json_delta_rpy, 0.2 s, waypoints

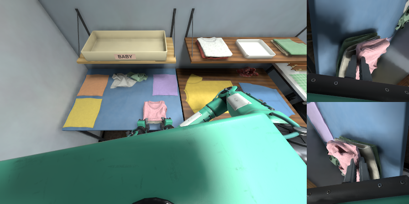R 376 -133 65, 78 8 -62, -62 22 -75, 7. L 392 -12 63, 71 -36 -60, 65 -1 76, 8. Base. Camera 119 -13 807, 49 -9 -87, -18 -98 0

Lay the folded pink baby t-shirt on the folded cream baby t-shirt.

{"right": {"position": {"x": -1.2, "y": 0.2, "z": -0.8}, "rotation": {"roll": 0.0, "pitch": 0.1, "yaw": 0.0}, "grip": 0.05}, "left": {"position": {"x": -1.0, "y": 0.6, "z": -0.9}, "rotation": {"roll": 0.0, "pitch": 0.1, "yaw": 0.0}, "grip": 0.06}, "base": {"forward": -0.1, "left": -0.2, "turn_left": 0.0}}
